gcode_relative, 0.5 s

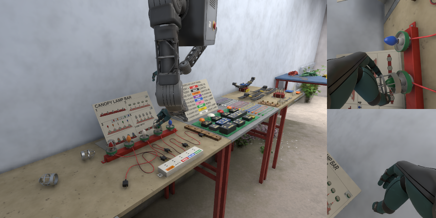R 318 -272 326, 57 10 -82, 80 15 58, 42, tips 15 18 124, 24 75 126, 6 75 125, -10 40 66. L 224 -51 107, 66 29 -69, -42 91 -3, 29, tips 14 -16 124, 15 -76 125, 6 -45 63, -10 -43 55. Base. Camera -251 978 588, 37 -87 -32, -92 -38 -2

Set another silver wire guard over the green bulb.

T1 G91 G1 X0.0 Y0.0 Z0.0 A0.0 B0.0 C0.0 S41.6
T2 G91 G1 X2.3 Y1.2 Z-18.3 A1.4 B-3.6 C0.2 S13.9
